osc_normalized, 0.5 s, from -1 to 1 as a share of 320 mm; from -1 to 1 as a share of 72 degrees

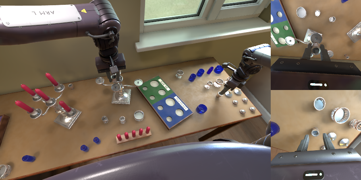R 412 -646 856, 0 0 -100, 49 -87 0, 43. L 504 -12 1044, -1 0 -100, 1 100 0, 25. Base. Camera 125 -21 1499, 54 -13 -83, -23 -97 0

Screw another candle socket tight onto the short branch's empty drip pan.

[0.000, 0.005, -0.138, 0.000, 0.000, 0.000, 0.23, -0.028, 0.003, -0.092, -0.004, -0.003, 0.000, 0.72, 0.000, 0.000, 0.000]
